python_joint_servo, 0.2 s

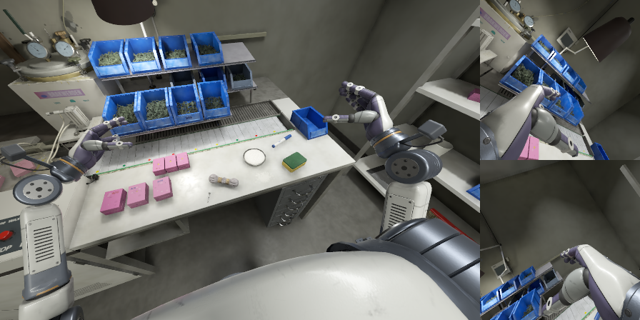R joints -14 23 52 140 65 -43 52, 424 -404 1100, 83 55 -10, 54 -73 42, 96, tips 15 -12 123, 20 106 124, 4 100 125, -13 104 122, -28 104 102. L joints 16 25 4 109 78 -47 46, 592 189 1016, 23 -97 -5, -97 -23 -8, 96, tips 15 12 123, 23 -106 124, 6 -106 125, -10 -40 69, -21 -39 62. Torso joints 623. Base. Camera 124 -24 1331, 62 -20 -76, -31 -95 0
right.servo_j([-0.238, 0.396, 0.901, 2.442, 1.137, -0.758, 0.907])
right.gripper.move(0.096)
right.move_thumb(0.015, -0.012, 0.123)
right.move_index(0.020, 0.106, 0.124)
right.move_middle(0.004, 0.100, 0.125)
right.move_ring(-0.013, 0.104, 0.122)
right.move_little(-0.028, 0.104, 0.102)
left.servo_j([0.282, 0.439, 0.074, 1.903, 1.368, -0.823, 0.800])
left.gripper.move(0.096)
left.move_thumb(0.015, 0.012, 0.123)
left.move_index(0.023, -0.106, 0.124)
left.move_middle(0.006, -0.106, 0.125)
left.move_ring(-0.010, -0.040, 0.069)
left.move_little(-0.021, -0.039, 0.062)
torso.move(0.623)
base.move(0.000, 0.000, 0.000)

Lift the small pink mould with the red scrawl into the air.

right.gripper.move(0.074)
right.move_index(0.015, 0.106, 0.124)
right.move_middle(0.005, 0.048, 0.089)
right.move_ring(-0.011, 0.046, 0.093)
right.move_little(-0.023, 0.052, 0.097)
left.move_middle(0.005, -0.106, 0.125)
left.move_ring(-0.010, -0.040, 0.067)
left.move_little(-0.021, -0.038, 0.060)
